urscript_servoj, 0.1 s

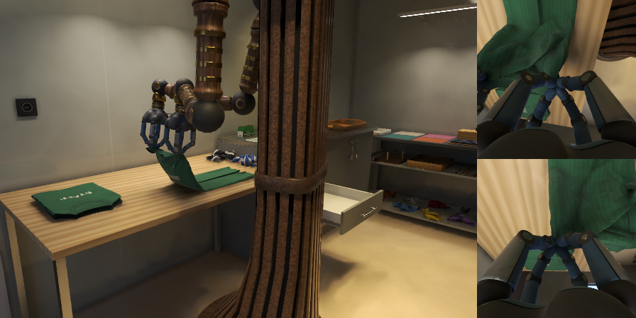R joints -11 8 2 98 10 -99 -104, 607 -108 1019, 7 18 -98, -43 89 13, 6, tips 0 -13 174, 14 0 173, 0 12 173, -9 -3 171. L joints -72 -7 26 113 -4 -99 71, 422 -45 1019, 18 -2 -98, -89 -42 -15, 6, tips 0 14 174, 13 1 173, -2 -11 172, -10 -1 171. Torso joints 690. Base. Camera -429 1182 1319, 40 -89 -22, -91 -41 0
servoj([-0.1919, 0.1340, 0.0353, 1.7027, 0.1666, -1.7298, -1.8173]) # right
rq_move(247) # right
set_thumb([0.000, -0.013, 0.174]) # right
set_index([0.014, 0.000, 0.173]) # right
set_middle([0.000, 0.012, 0.173]) # right
set_ring([-0.009, -0.003, 0.171]) # right
servoj([-1.2566, -0.1183, 0.4451, 1.9697, -0.0631, -1.7218, 1.2398]) # left
rq_move(247) # left
set_thumb([0.000, 0.014, 0.174]) # left
set_index([0.013, 0.001, 0.173]) # left
set_middle([-0.002, -0.011, 0.172]) # left
set_ring([-0.010, -0.001, 0.171]) # left
set_torso([0.690])
set_base([0.000, 0.000, 0.0000])

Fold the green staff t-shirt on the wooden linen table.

servoj([-0.1626, 0.1163, 0.0582, 1.7651, 0.2057, -1.7680, -1.8524]) # right
rq_move(255) # right
set_thumb([0.000, 0.007, 0.159]) # right
set_index([-0.017, 0.000, 0.149]) # right
set_middle([0.000, -0.018, 0.149]) # right
set_ring([0.018, 0.000, 0.149]) # right
servoj([-1.2717, -0.1038, 0.4172, 1.9999, -0.0980, -1.7479, 1.2709]) # left
rq_move(255) # left
set_thumb([0.000, -0.007, 0.159]) # left
set_index([-0.018, 0.000, 0.149]) # left
set_middle([0.000, 0.018, 0.149]) # left
set_ring([0.017, 0.000, 0.150]) # left
set_base([0.000, 0.000, 0.0002])
